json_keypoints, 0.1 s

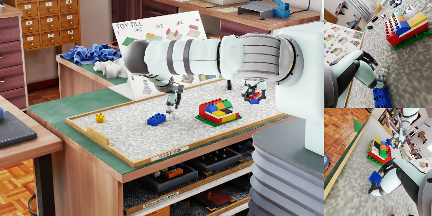R 445 -166 42, -1 0 -100, 36 93 0, 16, tips 14 18 91, 14 58 92, 5 36 56. L 547 107 34, 0 0 -100, -50 87 0, 17, tips 14 -18 90, 14 -60 91, 5 -36 62. Camera -785 1135 723, 75 -55 -37, -59 -81 1
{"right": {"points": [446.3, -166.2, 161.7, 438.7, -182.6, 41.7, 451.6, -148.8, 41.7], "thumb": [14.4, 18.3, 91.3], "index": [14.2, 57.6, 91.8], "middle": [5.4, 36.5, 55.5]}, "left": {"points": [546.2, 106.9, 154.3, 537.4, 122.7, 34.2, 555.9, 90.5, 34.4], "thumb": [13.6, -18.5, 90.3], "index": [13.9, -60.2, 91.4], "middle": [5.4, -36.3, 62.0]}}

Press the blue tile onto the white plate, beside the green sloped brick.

{"right": {"points": [444.4, -124.6, 181.6, 437.7, -134.0, 61.7, 442.2, -113.1, 61.7], "thumb": [14.7, 22.5, 89.6], "index": [15.2, 52.0, 90.0], "middle": [5.4, 36.4, 54.5]}, "left": {"points": [546.3, 107.0, 154.0, 537.5, 122.9, 33.9, 556.0, 90.6, 34.0], "thumb": [13.8, -18.5, 89.9], "index": [13.7, -59.9, 91.4], "middle": [5.4, -36.3, 62.1]}}
